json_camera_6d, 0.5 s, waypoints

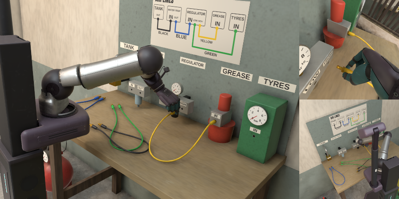R 120 59 1441, 18 79 58, 74 29 -61, 4, tips 17 32 125, 16 58 126, 7 45 63, -10 43 56, -22 42 51. Base. Camera 684, 6 -93 -36
{"arm": {"position": [0.120, 0.059, 1.441], "rotation": [0.653, -0.538, 0.533, 0.736, 0.287, -0.612], "gripper": 0.004, "thumb": [0.017, 0.032, 0.125], "index": [0.016, 0.058, 0.126], "middle": [0.007, 0.045, 0.063], "ring": [-0.010, 0.043, 0.056], "little": [-0.022, 0.042, 0.051]}, "base": [0.000, 0.000, 0.000]}

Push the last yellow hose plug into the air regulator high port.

{"arm": {"position": [0.134, 0.053, 1.454], "rotation": [0.642, -0.533, 0.551, 0.748, 0.281, -0.601], "gripper": 0.000, "thumb": [0.017, 0.044, 0.121], "index": [0.018, 0.045, 0.122], "middle": [0.007, 0.045, 0.063], "ring": [-0.011, 0.043, 0.056], "little": [-0.021, 0.042, 0.051]}, "base": [0.000, 0.000, 0.000]}
